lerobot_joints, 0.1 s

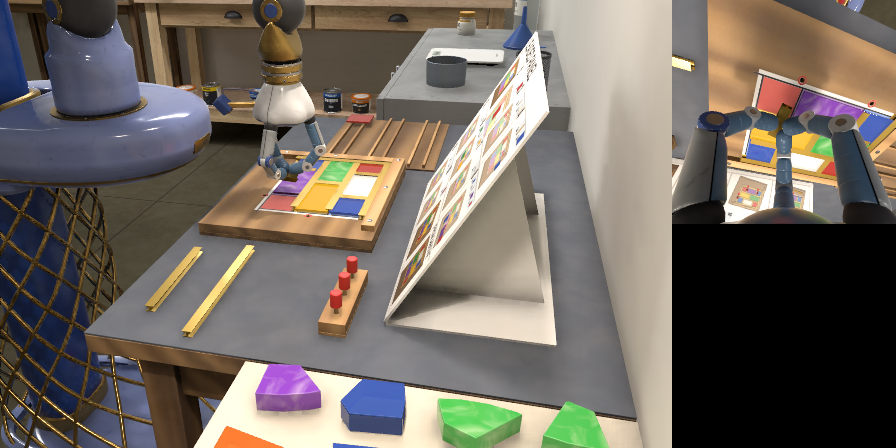R joints 18 28 11 126 -12 28 -77, 416 -56 60, -1 0 -100, 20 98 -1, 7, tips 0 -16 132, 5 4 131, -10 6 131. Torso joints 586. Base. Camera 739 -929 435, -24 86 -45, 97 26 -2
{"j1.pos": 18.4, "j2.pos": 27.7, "j3.pos": 11.0, "j4.pos": 126.2, "j5.pos": -11.6, "j6.pos": 27.7, "j7.pos": -76.8, "grip.pos": 5, "thumb_x.pos": 0.0, "thumb_y.pos": -15.8, "thumb_z.pos": 132.1, "index_x.pos": 5.4, "index_y.pos": 4.1, "index_z.pos": 131.3, "middle_x.pos": -9.7, "middle_y.pos": 5.6, "middle_z.pos": 131.3, "t1.pos": 585.6, "forward.pos": 0.0, "left.pos": 0.0, "turn_left.pos": 0.0}

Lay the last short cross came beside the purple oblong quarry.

{"j1.pos": 19.2, "j2.pos": 28.3, "j3.pos": 13.0, "j4.pos": 128.4, "j5.pos": -14.7, "j6.pos": 25.2, "j7.pos": -82.9, "grip.pos": 4, "thumb_x.pos": 0.0, "thumb_y.pos": -15.3, "thumb_z.pos": 131.5, "index_x.pos": 5.5, "index_y.pos": 2.9, "index_z.pos": 131.2, "middle_x.pos": -9.6, "middle_y.pos": 5.3, "middle_z.pos": 130.9, "t1.pos": 585.5, "forward.pos": 0.0, "left.pos": -0.1, "turn_left.pos": 0.0}
